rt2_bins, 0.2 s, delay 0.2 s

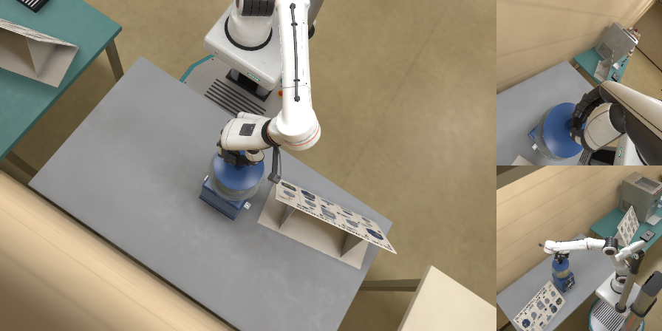R 534 247 1164, -2 17 -98, 20 -96 -17, 21, tips 21 45 176, 33 88 177, 8 87 176, -14 61 80, -31 59 72. Base. Camera 898 313 2263, -31 -3 -95, -52 84 14

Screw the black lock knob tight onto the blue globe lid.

0 127 129 128 128 127 40 244 128 126 129 129 129 128 128 129 129 128 128 128 128 128 128 128 128 128
